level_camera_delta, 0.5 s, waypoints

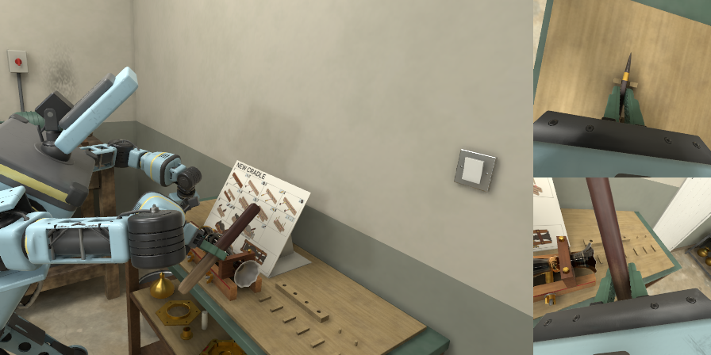R -85 525 955, 87 50 2, 29 -46 -84, 22. L -307 671 1513, -25 91 32, 79 0 61, 9. Base. Camera 1487, 2 30 95, 100 -7 0

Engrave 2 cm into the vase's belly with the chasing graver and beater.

R500499499500500500478 L583411360474502482491 B500500500
